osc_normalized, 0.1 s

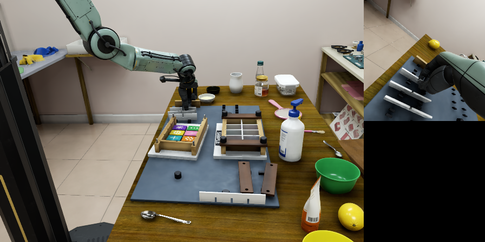R 533 296 42, 0 1 -100, 30 95 1, 1, tips 20 45 149, 31 65 150, 8 65 150, -13 49 79. Base. Camera 306 -961 577, 14 89 -43, 98 -19 -7

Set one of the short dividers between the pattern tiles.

[-0.002, -0.001, 0.070, 0.000, 0.000, 0.000, 1.00, 0.000, 0.000, 0.000, 0.000, 0.000, 0.000, -0.001, -0.007, 0.002, 0.000, 0.000, 0.000, 0.000, 0.000, 0.000]
